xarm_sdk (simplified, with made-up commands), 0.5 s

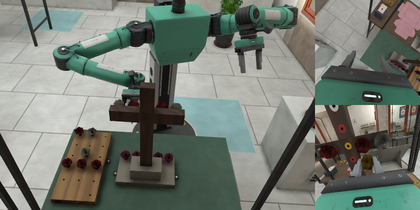R 592 -394 1149, 95 -33 1, -33 -95 -1, 33. L 633 99 1303, 50 5 -87, 9 -100 0, 72. Base. Camera 1352 -564 1845, -72 26 -65, 31 95 4
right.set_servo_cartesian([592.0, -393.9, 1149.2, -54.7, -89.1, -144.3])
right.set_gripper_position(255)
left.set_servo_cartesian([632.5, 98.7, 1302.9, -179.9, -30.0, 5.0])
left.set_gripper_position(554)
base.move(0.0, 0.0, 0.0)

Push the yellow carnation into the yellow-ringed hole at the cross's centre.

right.set_servo_cartesian([565.9, -333.1, 1187.7, -0.2, -69.8, -198.1])
right.set_gripper_position(207)
left.set_servo_cartesian([632.7, 98.5, 1302.8, -179.9, -30.0, 5.0])
base.move(0.1, 0.0, 0.0)
